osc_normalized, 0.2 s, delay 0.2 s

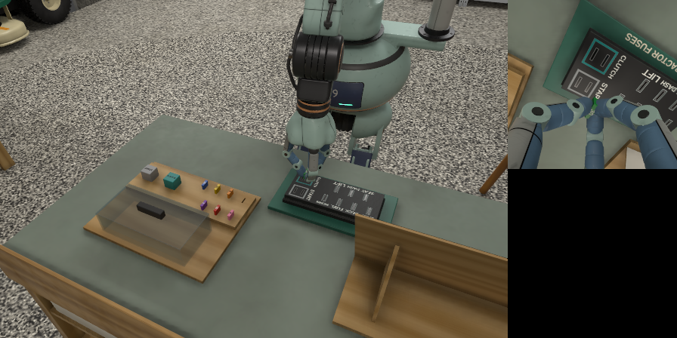R 435 46 839, 1 -1 -100, 2 100 -1, 0, tips 0 -8 144, 5 6 144, -5 6 144. Base. Camera 1005 218 1354, -68 -35 -65, -43 90 -4

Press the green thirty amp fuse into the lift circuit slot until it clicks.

[-0.065, 0.120, -0.023, 0.000, 0.000, 0.000, 0.23, 0.000, 0.000, 0.000, 0.000, 0.000, 0.000, 0.000, 0.000, 0.000, 0.000, 0.000, 0.000]
